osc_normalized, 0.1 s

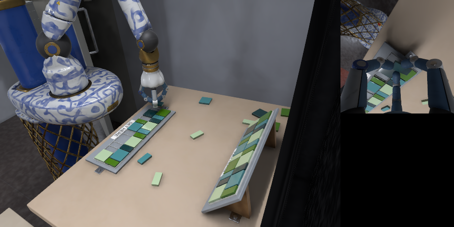R 335 158 38, -6 1 -100, 99 16 -6, 20, tips 0 -17 131, 17 8 132, -17 7 133. Base. Camera 865 -469 523, -50 67 -55, 84 53 -12

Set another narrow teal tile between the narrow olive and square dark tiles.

[-0.017, -0.110, -0.008, -0.004, 0.015, -0.053, 0.93, 0.000, 0.000, 0.000, 0.000, 0.000, 0.000, 0.007, 0.001, -0.004, 0.000, 0.000, 0.000]
